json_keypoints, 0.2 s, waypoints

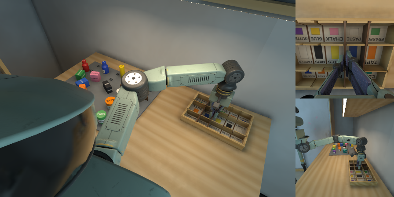R 744 -280 37, 0 0 -100, 23 97 0, 4. Base. Camera 143 -173 677, 65 25 -71, 35 -94 0
{"arm": {"points": [744.2, -279.5, 156.8, 741.2, -291.4, 36.8, 746.8, -268.2, 36.7]}, "base": [0.0, 0.0, 0.000]}

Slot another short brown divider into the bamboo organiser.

{"arm": {"points": [744.2, -279.5, 155.8, 740.2, -296.0, 35.9, 747.9, -263.7, 35.8]}, "base": [-0.2, 0.0, 0.000]}
